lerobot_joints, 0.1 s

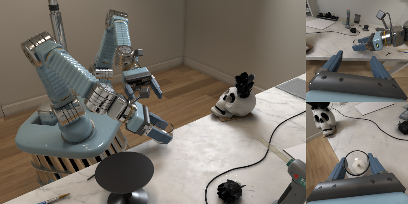R joints 45 -1 10 99 41 44 99, 523 -456 53, 77 23 -59, 28 -96 0, 65. L joints -49 35 14 93 -101 15 -93, 444 -337 105, 55 -77 -34, -81 -58 0, 84. Torso joints 255. Camera 635 -1156 547, -18 86 -48, 98 19 -3
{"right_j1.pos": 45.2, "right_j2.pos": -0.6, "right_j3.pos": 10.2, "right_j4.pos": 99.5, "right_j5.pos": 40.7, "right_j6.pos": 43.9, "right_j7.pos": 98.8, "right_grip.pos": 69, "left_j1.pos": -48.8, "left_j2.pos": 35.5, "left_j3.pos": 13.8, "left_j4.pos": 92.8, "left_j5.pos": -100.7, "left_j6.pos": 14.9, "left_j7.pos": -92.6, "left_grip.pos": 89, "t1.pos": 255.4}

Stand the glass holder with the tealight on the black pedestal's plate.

{"right_j1.pos": 45.4, "right_j2.pos": -1.1, "right_j3.pos": 9.5, "right_j4.pos": 91.7, "right_j5.pos": 36.4, "right_j6.pos": 49.7, "right_j7.pos": 105.7, "right_grip.pos": 64, "left_j1.pos": -48.8, "left_j2.pos": 35.5, "left_j3.pos": 13.8, "left_j4.pos": 92.8, "left_j5.pos": -100.7, "left_j6.pos": 14.9, "left_j7.pos": -92.6, "left_grip.pos": 89, "t1.pos": 255.4}
